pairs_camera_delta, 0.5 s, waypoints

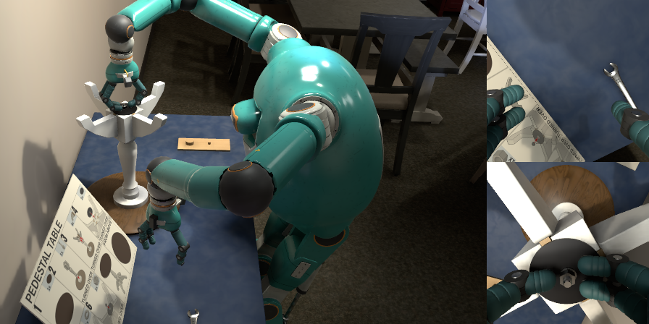R -339 -154 1438, -8 81 57, -90 19 -40, 18, tips 0 -19 130, 12 16 131, -12 17 131. L -193 216 1231, -7 82 56, 83 36 -42, 82, tips 0 50 145, 12 -49 147, -12 -49 147. Base. Camera 1059, 7 -82 -56

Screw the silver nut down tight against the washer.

R: position x=+2 y=-3 z=+5 rotation rx=+5.0 ry=-54.0 rz=-38.5 grip=+1 thumb thumb_x=+0 thumb_y=+0 thumb_z=+0 index index_x=+0 index_y=+0 index_z=+0 middle middle_x=+0 middle_y=+0 middle_z=+0 | L: position x=+0 y=+0 z=+0 rotation rx=+0.0 ry=+0.0 rz=+0.0 thumb thumb_x=+0 thumb_y=+0 thumb_z=+0 index index_x=+0 index_y=+0 index_z=+0 middle middle_x=+0 middle_y=+0 middle_z=+0 | base forward=+0 left=+0 turn_left=+0.0
